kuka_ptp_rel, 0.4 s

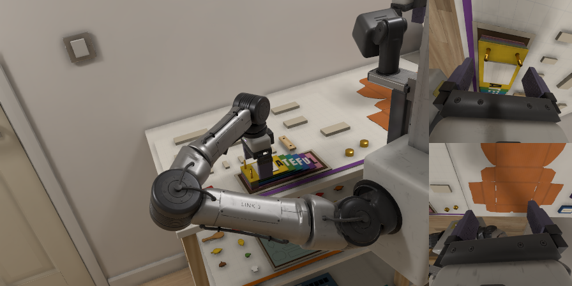R joints 164 49 -133 89 -48 111 -150, 402 -372 273, 0 0 -100, 0 -100 0, 94. L joints 131 61 -104 130 119 -95 -34, 350 256 65, 0 0 -100, 98 -20 0, 94. Torso joints 86. Base. Camera -381 684 684, 78 -33 -53, -48 -86 -16

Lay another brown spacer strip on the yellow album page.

L: PTP_REL {A1 0.33, A2 1.21, A3 -0.90, A4 -11.00, A5 -1.92, A6 -5.47, A7 -11.02}
